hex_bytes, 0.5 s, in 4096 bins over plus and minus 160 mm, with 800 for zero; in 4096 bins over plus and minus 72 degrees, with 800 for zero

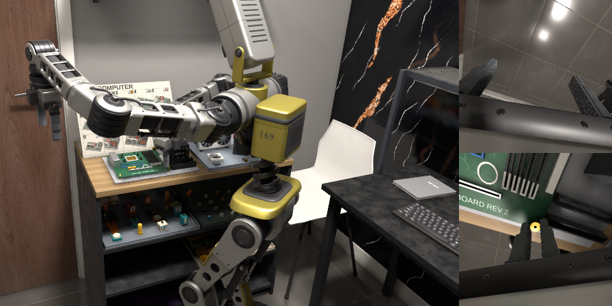R -184 751 1519, 0 100 1, 51 0 86, 15. L -464 466 1108, 0 100 0, 61 0 -79, 110. Base. Camera 798, 3 41 91, 100 -7 0

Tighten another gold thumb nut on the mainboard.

7F97FA8018007FDE60E7E800800800800800800000800800800
